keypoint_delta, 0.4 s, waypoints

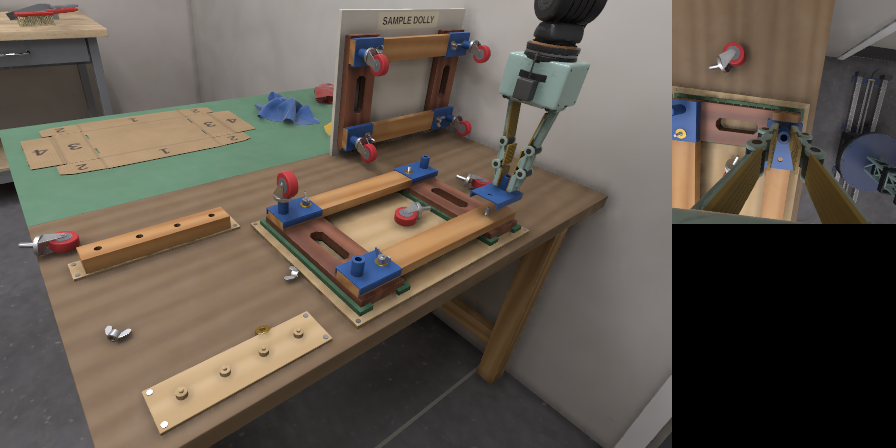R 392 369 794, -2 100 -2, 61 0 -79, 21. Base. Camera 1297, 4 54 84, 100 -7 0

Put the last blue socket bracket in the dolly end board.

R504520502509499494495499512 B500500500
